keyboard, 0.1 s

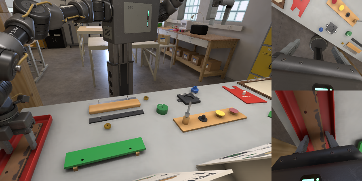R -362 389 304, 0 100 0, 96 0 27, 57. L 408 29 762, 0 100 0, -81 0 -58, 110. Camera 414, 1 49 87, 100 -3 0

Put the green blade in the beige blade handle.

R> d1 r15
